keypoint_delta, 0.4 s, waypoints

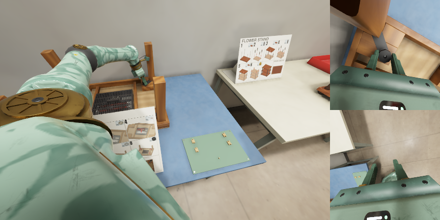R 581 188 -80, 18 98 10, 22 6 -97, 45. L -146 473 662, 24 97 11, 43 -1 -90, 35. Base. Head 48 50. Camera 544, 0 77 64, 100 0 0

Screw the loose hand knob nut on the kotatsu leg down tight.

R500500499500500502500500502 L497501516476500454534499484
